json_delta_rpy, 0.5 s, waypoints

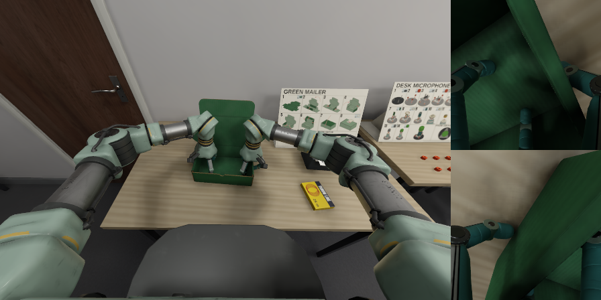R 543 -103 812, 0 0 -100, 7 100 0, 35, tips 0 -25 136, 21 15 136, -21 15 137. L 552 98 820, 1 8 -100, 8 99 8, 86, tips 0 49 147, 44 -25 147, -46 -26 147. Base. Head 1 45. Camera 105 1 1377, 70 1 -71, 1 -100 0

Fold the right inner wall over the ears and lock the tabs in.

{"right": {"position": {"x": 2.1, "y": -7.4, "z": -2.8}, "rotation": {"roll": 0.1, "pitch": 0.0, "yaw": -0.2}, "grip": 0.00, "thumb": {"thumb_x": 0.0, "thumb_y": 17.1, "thumb_z": -10.7}, "index": {"index_x": -19.9, "index_y": -13.4, "index_z": -13.4}, "middle": {"middle_x": 19.5, "middle_y": -13.7, "middle_z": -15.1}}, "left": {"position": {"x": -0.2, "y": 3.1, "z": -9.5}, "rotation": {"roll": 1.4, "pitch": 0.0, "yaw": 0.1}, "grip": 0.44, "thumb": {"thumb_x": 0.0, "thumb_y": 0.2, "thumb_z": 0.0}, "index": {"index_x": -9.4, "index_y": 5.3, "index_z": 0.0}, "middle": {"middle_x": 8.6, "middle_y": 5.7, "middle_z": -0.4}}, "head": {"pan": -0.1, "tilt": 0.0}}
